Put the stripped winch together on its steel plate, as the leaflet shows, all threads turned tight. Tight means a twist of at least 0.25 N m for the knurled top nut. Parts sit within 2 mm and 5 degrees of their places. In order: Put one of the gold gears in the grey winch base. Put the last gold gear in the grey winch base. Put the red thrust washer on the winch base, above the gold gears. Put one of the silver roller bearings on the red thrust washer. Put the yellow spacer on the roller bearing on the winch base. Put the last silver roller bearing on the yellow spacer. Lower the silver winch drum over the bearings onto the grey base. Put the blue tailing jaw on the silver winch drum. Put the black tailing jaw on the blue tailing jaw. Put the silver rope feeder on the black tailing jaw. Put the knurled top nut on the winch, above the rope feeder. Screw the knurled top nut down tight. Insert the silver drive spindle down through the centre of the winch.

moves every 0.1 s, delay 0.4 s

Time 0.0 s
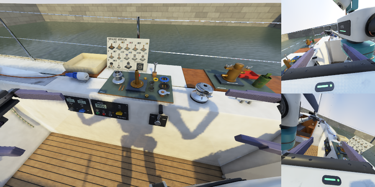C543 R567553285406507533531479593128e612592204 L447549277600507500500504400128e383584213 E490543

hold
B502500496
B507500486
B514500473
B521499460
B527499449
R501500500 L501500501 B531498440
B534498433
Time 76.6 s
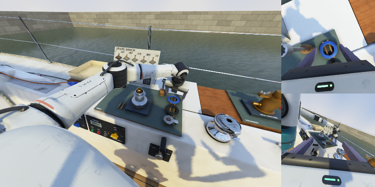C540 R591555226453507588586479547128e569593136 L564615369519593530584500446098e480544325 E533540

L500500500500500500480
hold
hold
hold
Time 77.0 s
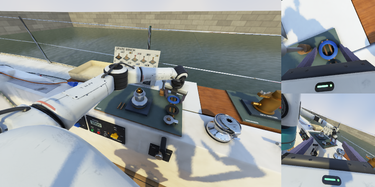C540 R591555226453507588586479547128e569593135 L564618369520593530584500446098e481546324 E533540

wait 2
L499490499500500500495
L496480497
L486471491
L477467484
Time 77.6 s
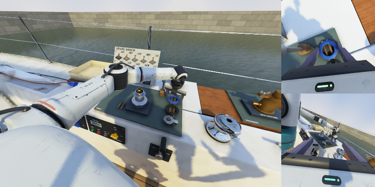C540 R591555226453507588586479547128e569593136 L564618369519593530584500446082e481546324 E533540

L470466481
L465468481e460479508
L462469483
L460470484
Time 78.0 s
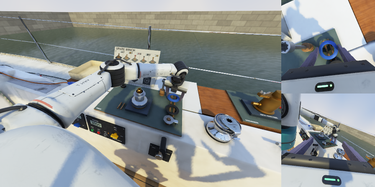C540 R591555226453507588586479547128e569593135 L562611367520593531584500446082e476542326 E533540

L458470487
L457471490
L456472493
L455474497
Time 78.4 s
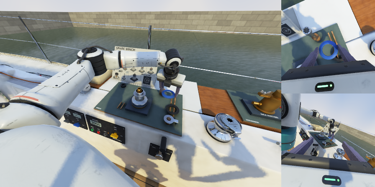C540 R591554226453507588586479547128e570593135 L547595359520593531584500446082e458533330 E533540

L453479500
L453485503
L459497506
L468508507
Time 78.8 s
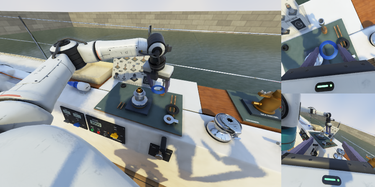C540 R591554226453507588586479547128e570593135 L528582355520593531584500446082e440528329 E533540

L481514505
L492514503
L497510501
hold
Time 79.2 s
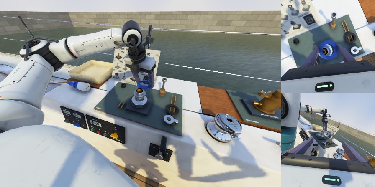C540 R591554226453507588586479547128e570593135 L509576356520593530584500446082e422528325 E533540

hold
hold
hold
L501504500e499499500
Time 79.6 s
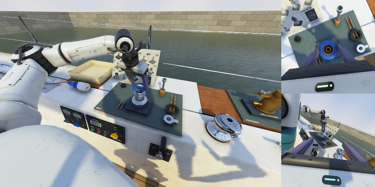C540 R591554226453507588586479547128e570593135 L503581357519593530584500446082e417531323 E533540

L501510500e500498500
L500513500e497501499
L500513500e499505500
L500514500
L500514501
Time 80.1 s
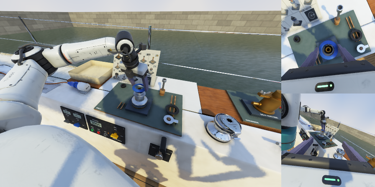C540 R591554226453507588586479547128e570593135 L503582357520593530584500446082e417531323 E533540

L500514500
L500512499
L500507499
hold
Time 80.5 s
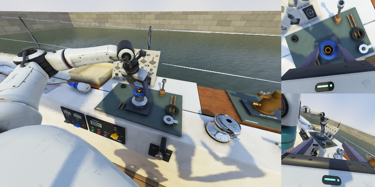C540 R591555226453507588586479547128e569593136 L503590358519593530584500446082e417533323 E533540

hold
L500501500500500500513
hold
hold
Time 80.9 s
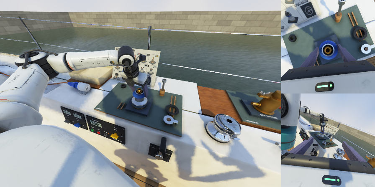C540 R591555226453507588586479547128e569593136 L503594358519593530584500446082e416535323 E533540

hold
hold
hold
L500500500
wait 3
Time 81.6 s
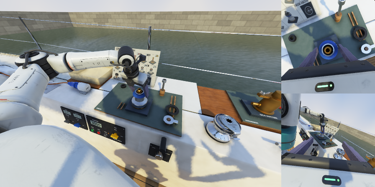C540 R591555226453507588586479547128e569593136 L503594357519593530584500446095e416535323 E533540

L500489501
L502479502
L509474505
L517475507500501500500
L530486506
L541500504500502500500
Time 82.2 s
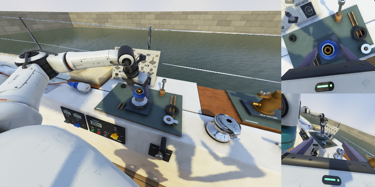C540 R591555226453507588586479547128e569593135 L503592358519593530584500446095e416534323 E533540

L547512500e541497511
L549519495500502500503
L548522491500502500500
L547525487500502500500
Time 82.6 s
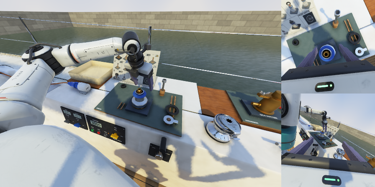C540 R591555226453507588586479547128e569593136 L511583360520593530583500445095e425531326 E533540

L545527483500502499500
L542527480500502499500
L536527478500502500500
L529527477500502500500
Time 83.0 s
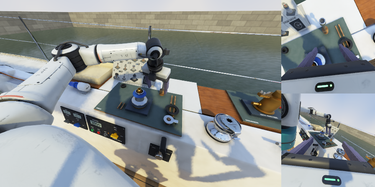C540 R591555226453507588586479547128e569593135 L532590358520594529582500442098e444531330 E533540

L517523483
L507517490
L502509496
hold
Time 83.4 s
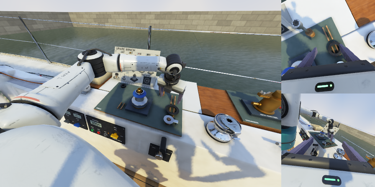C540 R591555226453507588586479547128e569593135 L551602350521594528580500440098e462536330 E533540

hold
hold
hold
L500505500
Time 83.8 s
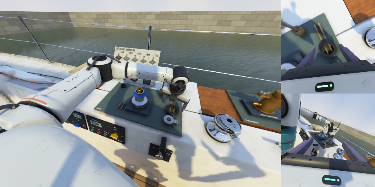C540 R591555226453507588586479547128e569593135 L556609344521594528579500439098e467540329 E533540

L500511499
L500515499
L501515500
L501512500
L500508500
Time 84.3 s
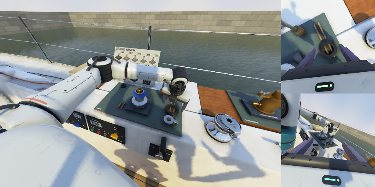C540 R591555226453507588586479547128e569593136 L556611345521594528579500439098e467540329 E533540

hold
L500501500
L500500500500501500480
hold
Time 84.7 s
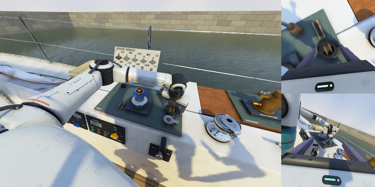C540 R591555226453507588586479547128e569593135 L556617344521594528579500439098e467544329 E533540

hold
hold
hold
hold
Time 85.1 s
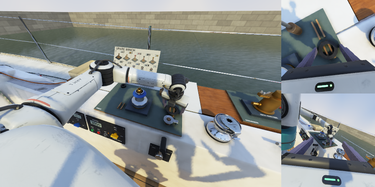C540 R591555226453507588586479547128e569593135 L556617344521594527579500439098e467544329 E533540

L500500500500500500494
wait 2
L498490500
L495478501e494485502
L485468504
L474463506
L466462509
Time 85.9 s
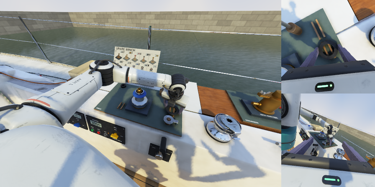C540 R591555226453507588586479547128e569593135 L556617344521594527579500439083e467544329 E533540

L462463510
L460464510
L459465510
L458466510
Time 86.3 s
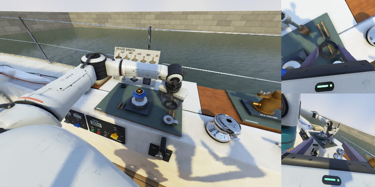C540 R591555226453507588586479547128e569593136 L551607346521594528579500439083e459537330 E533540

L457469510
L456473511
L456478511
L461491510
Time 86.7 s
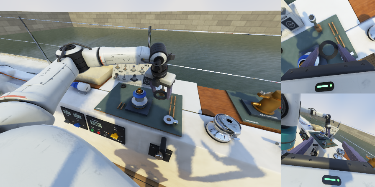C540 R591555226453507588586479547128e569593136 L532589350522594528579500438083e442531330 E533540

L470505508
L483514505
L492516502
L497510500
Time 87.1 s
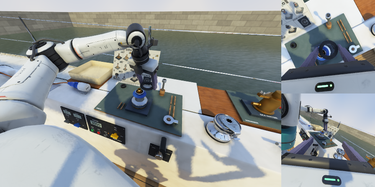C540 R591555226453507588586479547128e569593136 L515577355522594527579500438083e425529326 E533540

L500503500
hold
hold
L500500500
